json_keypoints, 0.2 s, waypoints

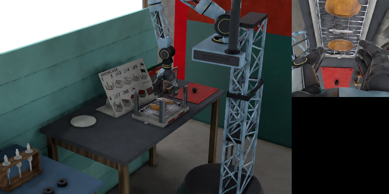R 374 153 125, 0 0 -100, 100 -10 0, 108, tips 0 -63 176, 30 63 178, 0 68 179, -30 62 178. Base. Camera -816 2552 1275, 45 -80 -40, -87 -49 0
{"arm": {"points": [373.8, 153.5, 244.6, 310.1, 159.7, 124.5, 437.7, 146.9, 124.7], "thumb": [0.0, -63.3, 176.2], "index": [30.3, 62.8, 178.3], "middle": [0.0, 68.1, 178.5], "ring": [-30.3, 62.4, 178.2]}, "base": [0.0, 0.0, 0.000]}

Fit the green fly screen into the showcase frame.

{"arm": {"points": [376.4, 153.5, 285.5, 319.3, 158.9, 165.5, 433.4, 147.4, 165.5], "thumb": [0.0, -59.0, 176.2], "index": [30.3, 51.8, 178.3], "middle": [0.0, 57.1, 178.5], "ring": [-30.3, 50.9, 178.2]}}
